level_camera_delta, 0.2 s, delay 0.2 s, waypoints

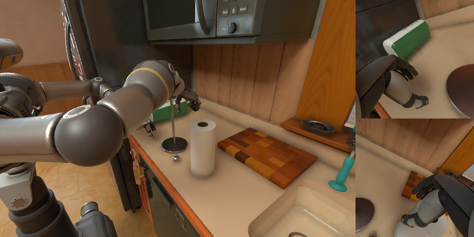R 18 256 620, -7 96 27, 90 -6 43, 45, tips 13 10 104, 18 68 105, 3 68 105, -10 69 103, -23 70 91. L -161 462 801, 35 92 16, -3 19 -98, 46, tips 13 -10 105, 18 -68 106, 3 -69 105, -10 -69 102, -23 -71 91. Camera 1440, -2 43 90, 100 6 0

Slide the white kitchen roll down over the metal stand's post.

R564499464520522511499t499501500i500501500r500500500l500500500 L500500500500500500501t500500500m500501499r500499500l499499501
